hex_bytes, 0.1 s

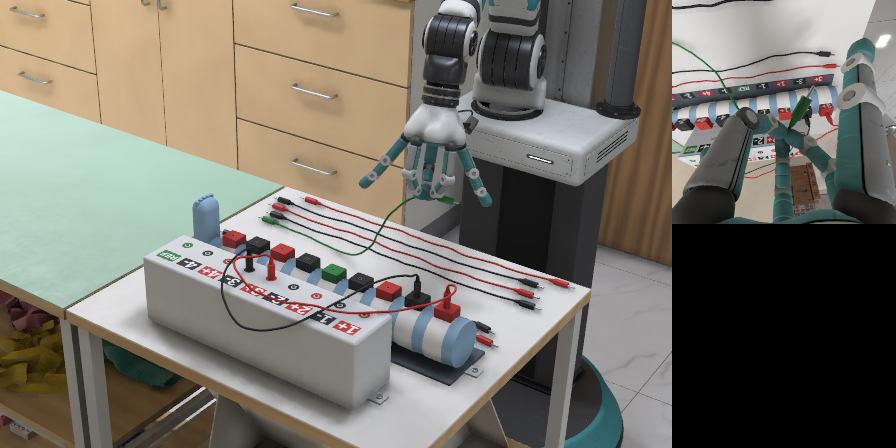R 151 794 1610, -13 95 -28, -8 -29 -95, 0, tips 0 -8 135, 100 -33 140, 5 5 136, -6 5 136, -99 -32 140. Base. Camera 1006, 1 46 89, 100 -1 0

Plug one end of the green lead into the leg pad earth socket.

6A88707FB75178A680FFF80080080080E8057F58008008008008008007EE7F87FC800800800
